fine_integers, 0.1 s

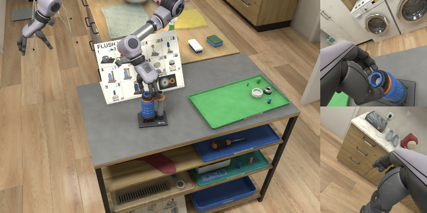R 705 -141 1159, 0 0 -100, 87 -50 0, 96, tips 15 -12 123, 26 105 124, 5 106 125, -16 106 122, -40 102 103. L 486 313 1021, 0 0 -100, -2 -100 0, 36, tips 15 -23 124, 23 -74 125, 5 -74 125, -12 -41 58, -27 -38 54. Base. Camera 1226 1050 1916, -55 -48 -68, -66 75 0
70502,-14068,115927,-27193,-15723,22,9600,1503,-1206,12306,2592,10544,12443,500,10635,12532,-1610,10621,12173,-3973,10203,10318,48557,31310,102092,-31388,389,-62,3607,1488,-2321,12360,2296,-7433,12501,500,-7423,12479,-1151,-4051,5844,-2724,-3799,5372,0,0,0

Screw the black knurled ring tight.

70408,-14078,115868,-27193,-15722,34,9600,1499,-1201,12307,2591,10539,12445,500,10631,12533,-1610,10615,12175,-3972,10200,10320,48197,31319,101580,-30370,8034,60,2159,1691,-4206,11851,2203,-6299,12286,500,-6401,12222,-1146,-4099,5739,-2711,-3847,5262,-20,-8,-1
